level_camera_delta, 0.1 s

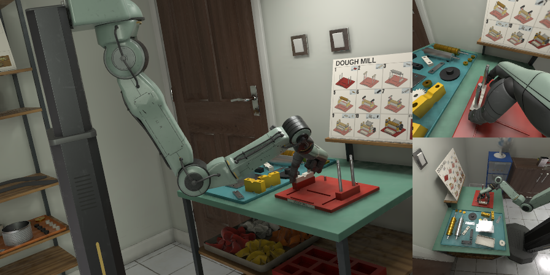R 264 482 1495, -25 89 38, 83 -1 56, 54, tips 20 7 149, 19 106 150, 8 55 76, -14 52 67. Base. Camera 1300, -3 20 98, 99 16 0

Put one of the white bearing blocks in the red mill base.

R500501500500500500501t499499500i500500500m500500500r500500500
